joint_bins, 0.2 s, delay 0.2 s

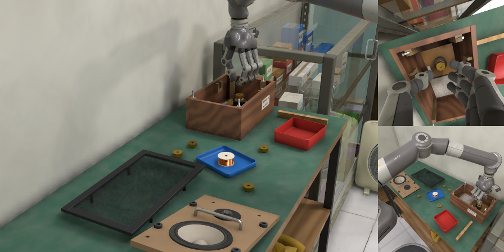R joints 7 74 -62 68 36 89 122, 604 -405 137, -4 3 -100, -83 55 5, 34, tips 0 -30 176, 30 27 178, 0 27 178, -30 27 178. Torso joints 842. Base. Camera 378 1218 683, 22 -88 -41, -97 -24 -1

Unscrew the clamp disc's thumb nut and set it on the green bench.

128 134 131 126 132 121 128 57 128 128 128 128 128 128 128 128 128 128 128 128 128 128 128 128
